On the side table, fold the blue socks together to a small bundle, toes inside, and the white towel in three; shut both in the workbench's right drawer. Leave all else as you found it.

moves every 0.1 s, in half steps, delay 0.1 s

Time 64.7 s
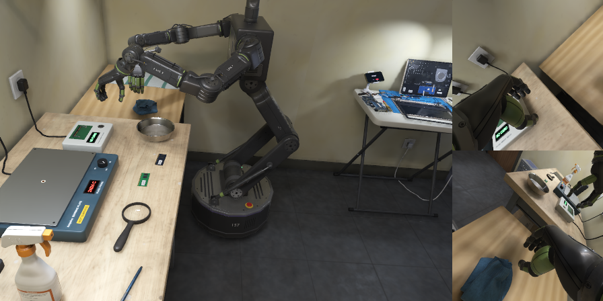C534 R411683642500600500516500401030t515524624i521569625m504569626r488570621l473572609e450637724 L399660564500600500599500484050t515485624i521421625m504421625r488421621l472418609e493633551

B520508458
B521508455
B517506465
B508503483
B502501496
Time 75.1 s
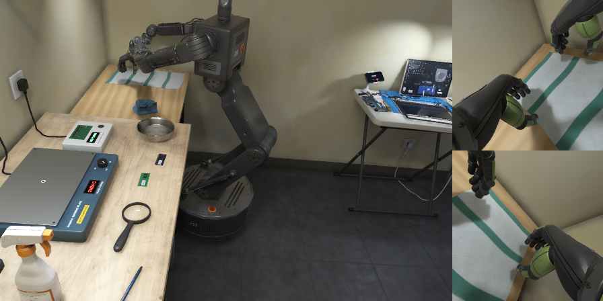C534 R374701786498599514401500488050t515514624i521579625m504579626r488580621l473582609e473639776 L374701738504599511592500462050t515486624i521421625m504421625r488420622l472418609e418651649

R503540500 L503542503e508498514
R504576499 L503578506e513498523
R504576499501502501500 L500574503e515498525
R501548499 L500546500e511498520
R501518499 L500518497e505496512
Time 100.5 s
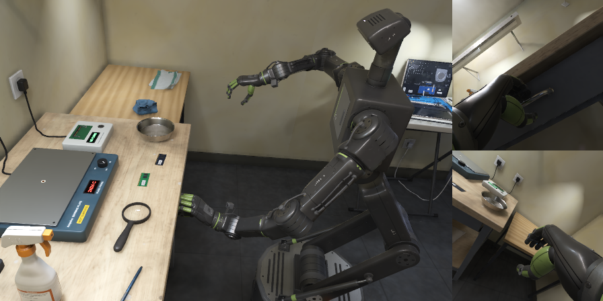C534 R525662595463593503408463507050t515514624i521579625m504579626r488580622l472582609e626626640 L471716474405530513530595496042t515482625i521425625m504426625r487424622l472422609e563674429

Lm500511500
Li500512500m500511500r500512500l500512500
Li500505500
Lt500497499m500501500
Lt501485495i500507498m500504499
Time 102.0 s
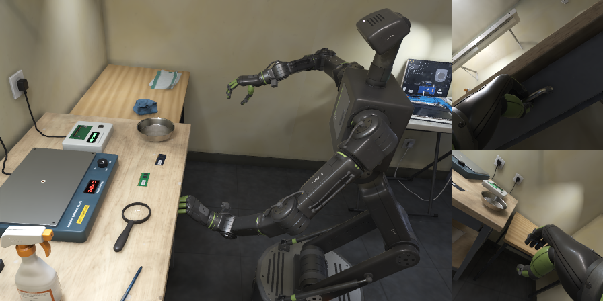C534 R525663595463593503408463507050t515514624i521579625m504579626r488580622l472582609e626626640 L471717473406531512531595496000t514455623i521448626m504449624r487449622l473446610e563674429

L545498499t505472485i498519491l500503499
L568498500t507463475i497527485m500510494l502505498
L591498501t507462474i496526486l502506498
L602498501t507463475l501505498
L603496500i497526486m502506497e531502463
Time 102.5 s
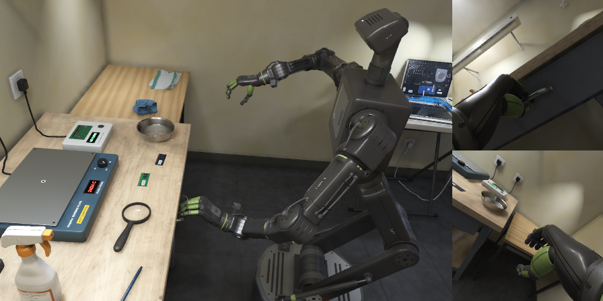C534 R525662595463593503408463507050t515514624i521579625m504579626r488580622l472582609e626625640 L486717474406532512531595495000t514452622i522448626m503454622r487453622l472446610e569674420

L600496500l501505498
L598496499
L598496499l500504499
L599496498
L600496500
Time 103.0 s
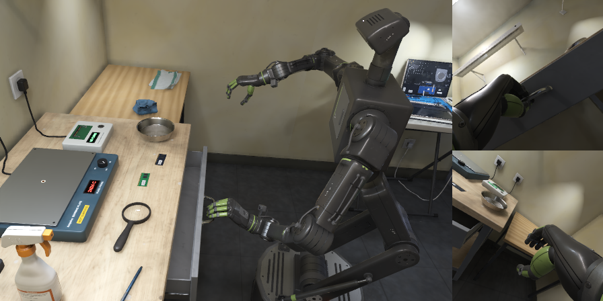C534 R525663595463593503408463507050t515514624i521579625m504579626r488580622l472582609e626625640 L510717474406531512531595495000t514452622i522448626m503453622r487453622l472446610e578675412

L600496500t507464476l501505498e532508484
L600496500e530508488
L600496500e533510489
L600496500l500504499e536512491
L589496499e538512494
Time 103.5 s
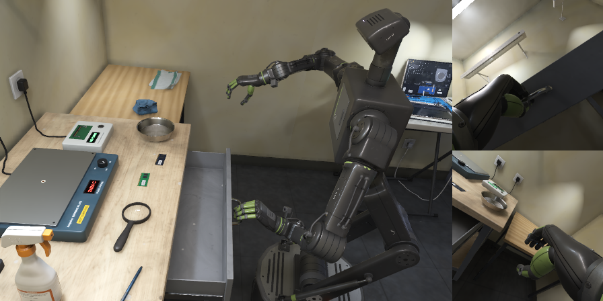C534 R525663595463593503408463507050t515514624i521579625m504579626r488580622l472582609e626626640 L534717474406531513531595495000t514452622i522448626m503454622r487453622l472446610e586677409

L572496499e543512493
L548496499l500505499e534510496
Le519506496
hold
L507496499l500506498
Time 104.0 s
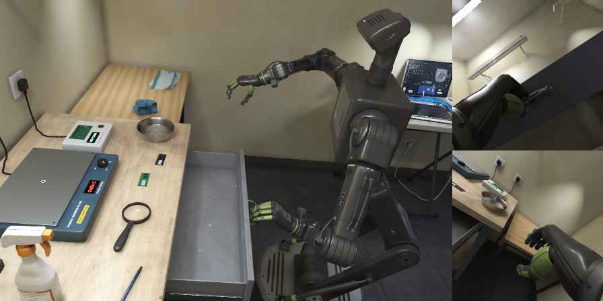C534 R525663595463593503408463507050t515514624i521579625m504579626r488580622l472582609e626626640 L543717474406531513531595495000t514453622i522448626m503454622r487453622l471446610e592679408

hold
Lt503480490i498514494m501503498l500503499
Lt500499500i500501500m500501500l500499500
Lt500502500i500498500m500498500r500498500l499498500
Lt500504500i500497500m499496500r500495500l500496500
Lt500511500i500488500m499490501r499481502l500489499
Lt500522502i500483500m499480503r500480500l502478498
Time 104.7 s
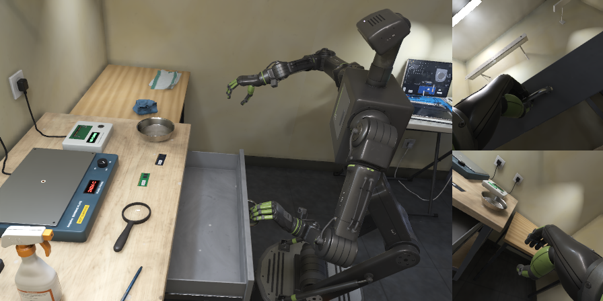C534 R525662595463593503408463507050t515514624i521579625m504579626r488580622l472582609e625626640 L544717474406531513531595495000t515456622i521444626m503451622r487450622l471443610e592679407

Li500485499m500484502l501485499
Lt500513501m501485501r501491498l501490499
Lt500506500r500494499l500498500
hold
Ll500501500
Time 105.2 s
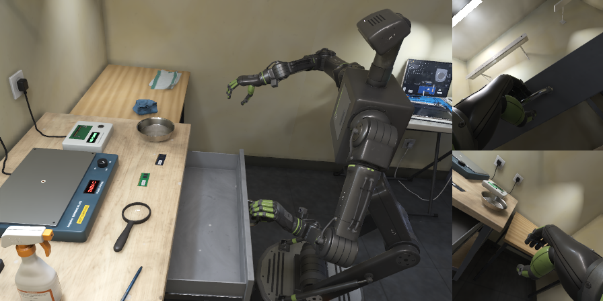C534 R525662595463593503408463507050t515514624i521579625m504579626r488580622l472582609e626626640 L544717474406531513531595496034t515477624i521428625m503429625r487429621l473424609e592679408

Lm501499500l500501500
hold
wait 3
L516494496
L540486493e527498488
L556474487e541492476
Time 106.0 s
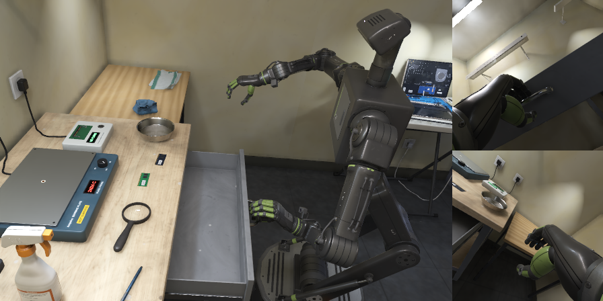C534 R525663595463593503408463507050t515514624i521579625m504579626r488580622l472582609e626626640 L546716474406531513531595496036t515478624i521428625m504428625r487427621l473425609e595679406

L552458479e537480466
L532440467500500500500e532464452
L510422458500500497500
L486414456500500497500
L459418462500500497500
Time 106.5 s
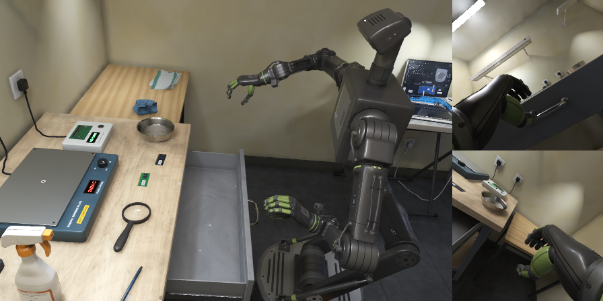C534 R525662595463593503408462507050t515514624i521579625m504579626r488580622l472582609e626626640 L555701466406533513532594495036t515478624i521428625m504428625r487427621l473425609e600668393

L433432472500500494500
L413454485500500492500
L404468496499500490500
L400470500499500490500
L400470500498500489500t500513500i500488500m500488500r500487500l500488500
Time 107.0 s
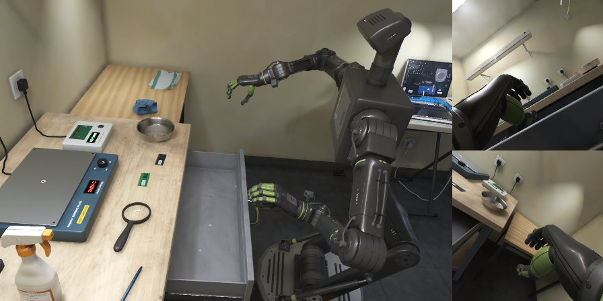C534 R525662595463593503408463507050t515514624i521579625m504579626r488580622l472582609e626626640 L534687461409540512539592495036t515478624i521428625m504428625r487427621l473425609e593655387

L401466502496502481500t500525500i500476500m500478501r500477501l500477497
L415462505495502474500t500530499i499471499m500469500r500469500l499474493e465460492
L439462508494504470500t500523498m500477500
L460464510494504467500i500491499m500487499r500488499l500492496
L474466510493504466500t500505499i500496499
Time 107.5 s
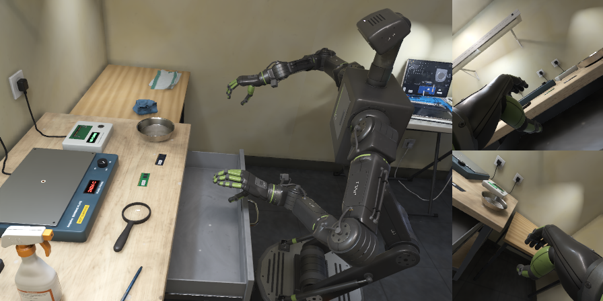C534 R525663595463593503408463507050t515514624i521579625m504579626r488580622l472582609e625626640 L512679463420559512558581490096t515509623i521397625m504396626r487395622l472400605e585645384

L480466511493506466500
L481468509493506466500
L480468511493506466500i500499500
L481468512493506466500
L481470512494504464500
